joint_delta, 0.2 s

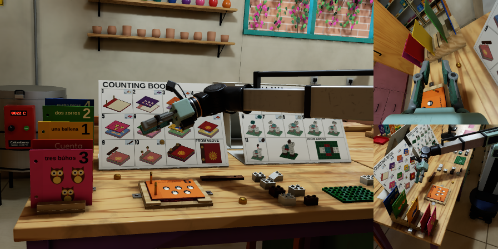R joints 51 86 159 155 68 -61 131, 745 -567 1015, 92 15 -36, -7 -85 -52, 26. Torso joints 666. Camera 870 413 1202, -23 -96 -17, -97 23 5

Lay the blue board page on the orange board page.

R488513512512481540410500
